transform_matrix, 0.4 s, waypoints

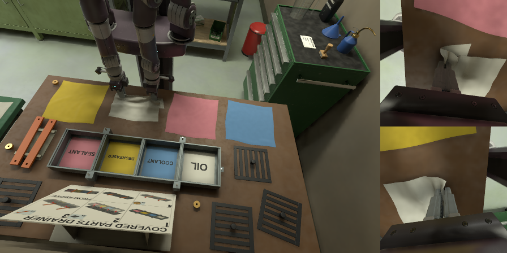R 275 -85 26, 0 0 -100, -100 0 0, 9. L 271 84 27, 0 0 -100, 100 1 0, 3. Base. Camera 916 264 812, -53 2 -85, -9 99 8
right matrix: 0.002 -1.000 0.004 0.275 -1.000 -0.002 0.001 -0.085 -0.001 -0.004 -1.000 0.026; gripper: 0.009
left matrix: -0.007 1.000 -0.002 0.271 1.000 0.007 0.002 0.084 0.002 -0.002 -1.000 0.027; gripper: 0.003
base: 0.000 0.000 0.000

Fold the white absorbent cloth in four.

right matrix: 0.002 -1.000 0.003 0.269 -1.000 -0.002 0.002 -0.085 -0.002 -0.003 -1.000 0.023; gripper: 0.023
left matrix: -0.006 1.000 0.005 0.265 1.000 0.006 0.002 0.084 0.002 0.005 -1.000 0.024; gripper: 0.019
base: 0.000 0.000 -0.001
